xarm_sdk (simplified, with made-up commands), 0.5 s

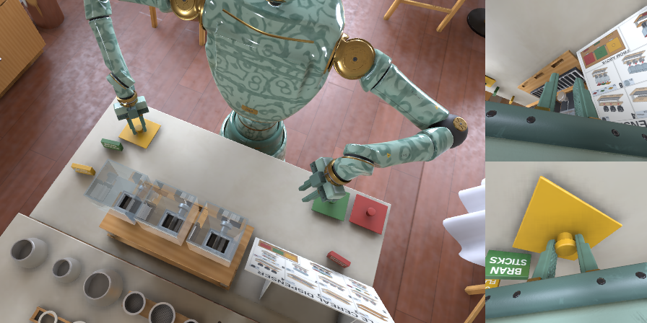R 309 -373 27, 30 29 -91, -70 71 0, 28. L 394 265 259, 24 -34 -91, 82 57 0, 24. Base. Camera 790 166 1153, -42 -10 -90, -38 92 7
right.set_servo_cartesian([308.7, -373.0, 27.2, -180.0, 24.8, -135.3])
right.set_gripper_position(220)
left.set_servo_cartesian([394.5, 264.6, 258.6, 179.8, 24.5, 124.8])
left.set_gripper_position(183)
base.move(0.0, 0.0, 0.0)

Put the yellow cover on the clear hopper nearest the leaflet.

right.set_servo_cartesian([309.0, -373.0, 56.7, -180.1, 24.8, -135.3])
right.set_gripper_position(142)
left.set_servo_cartesian([394.7, 264.6, 258.5, 179.8, 24.5, 124.9])
base.move(0.1, 0.0, 0.0)
